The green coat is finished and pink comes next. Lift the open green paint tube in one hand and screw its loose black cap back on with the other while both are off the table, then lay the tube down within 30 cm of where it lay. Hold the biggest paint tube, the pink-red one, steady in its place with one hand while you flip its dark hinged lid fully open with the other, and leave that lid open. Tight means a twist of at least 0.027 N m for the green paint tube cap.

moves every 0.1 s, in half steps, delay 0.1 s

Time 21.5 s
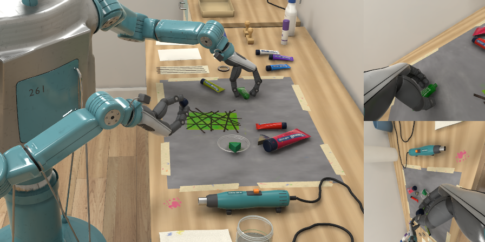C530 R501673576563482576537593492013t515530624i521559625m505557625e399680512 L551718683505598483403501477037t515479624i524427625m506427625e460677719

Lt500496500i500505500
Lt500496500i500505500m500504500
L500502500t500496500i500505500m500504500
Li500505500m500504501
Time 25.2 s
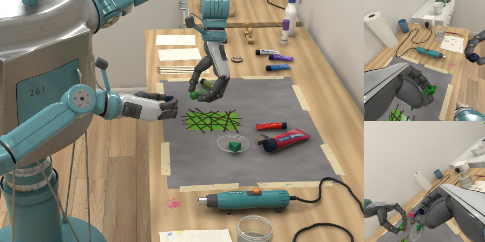C530 R492663565555527579580508441013t515530624i521559625m505557625e389669500 L509672591442581495431454557020t515472624i524438626m507435625e510611679

R492490490473498483500 L458466410494520513500
R495494494482498490500 L463472431497512508500
L473480452498506503500
L485488475
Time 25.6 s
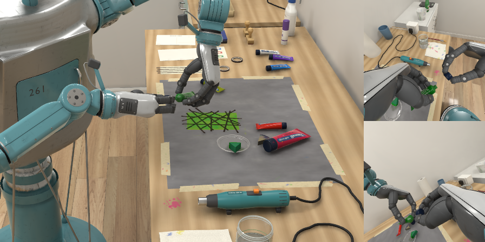C530 R491662563556532576581494442013t515530624i521559625m505557625e388668499 L501666576437578500440452564020t515472624i524438626m507435625e512606664

L494496491
hold
hold
hold
R500500500
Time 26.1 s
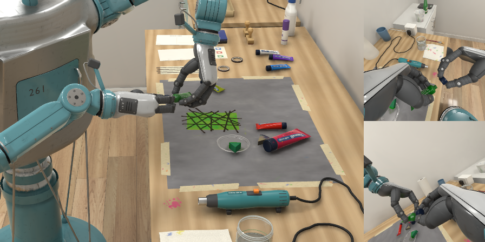C530 R491662563556532576582494442013t515530624i521559625m505557625e387668499 L500665574437578499440452564020t515472624i524438626m507435625e512606663

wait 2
L497500498499494504500
L492498494500486507500
L488498492499484509500
L490496490497484508500
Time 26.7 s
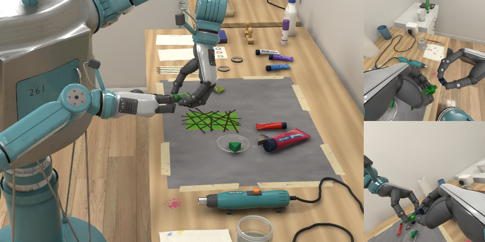C530 R491662563556532576582494442013t515530624i521559625m505557625e387668499 L499665573435575495438450561020t515472624i524438626m507435625e511605663

L492496490
L492496490
L492496490
L494496491
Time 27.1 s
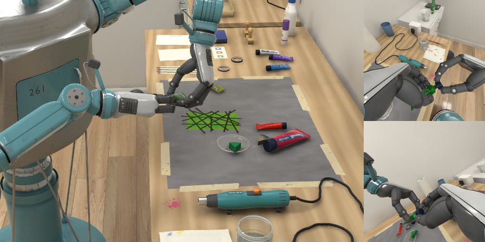C530 R491662563556532576582494442013t515530624i521559625m505557625e387668499 L497664571433574491436449558020t515472624i524438626m507435625e511604662

Rm500498499 L496496495
L498498496
hold
hold
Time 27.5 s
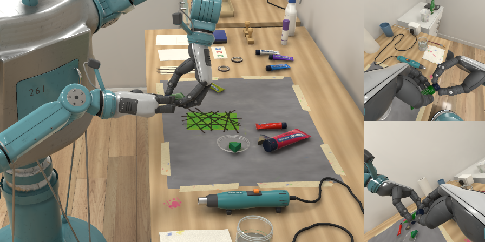C530 R491662563556532576582494442013t515530624i521559625m504557625e387668499 L497664570433574491436449558020t515472624i524438626m507435625e511604661

L498500499
hold
hold
hold
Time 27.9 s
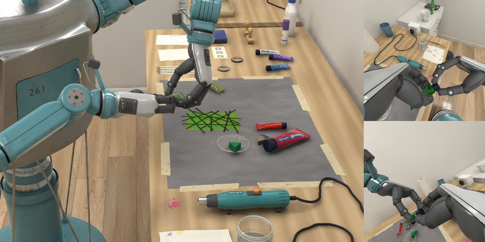C530 R491662563556532576582494442013t515530624i521559625m504557625e387668499 L497664570433574491436449558020t515472624i524438626m507435625e511604661

R500500500508508513500t501510498i500493498 Lt502491498i500506498m499503500
R499502502518514527500 Lt502489497i499507497m499504499
R501500503527520538500e532476500 Lt502489497i499508498
R502500501532522544500t501511497i500492497
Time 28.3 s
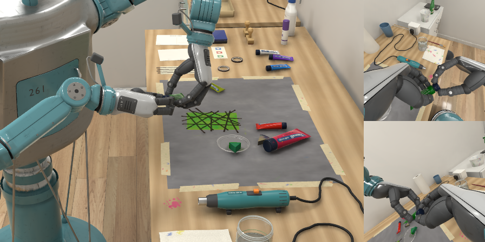C530 R491662563557533575575514436013t515530625i521559626m504557625e391665499 L497664570433574491436449558019t515471624i524439625m506436625e511604661

R502500501533524550500t501512496i499491497m500497499 Lm500504499
R500500500535526551500t502513496
R502498501535526551500
R502500501535524551500t502512497 L500500500
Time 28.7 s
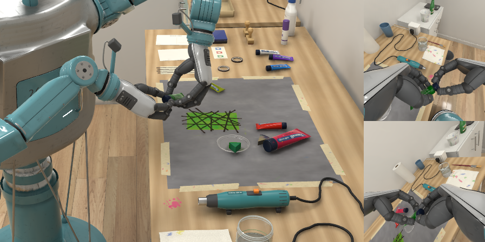C530 R491662563558535573551554433013t515530624i521559625m504557625e399659501 L497664570433574491436449558019t515471624i524439626m506435625e511604661

R502500501535524551500
R502500501533526550500
R500498500533526550500
R500498500535524551500
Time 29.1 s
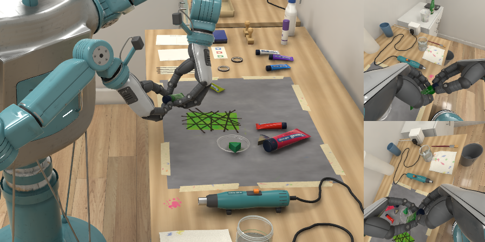C530 R491662563557539572514582444013t515530624i521559625m504557625e407654504 L497664570433574491436449558019t515471624i524439626m506435625e511604661

R503500499535524551500
R503500499535524551500
R502500501533524550500
R502500501533524550500e522470513
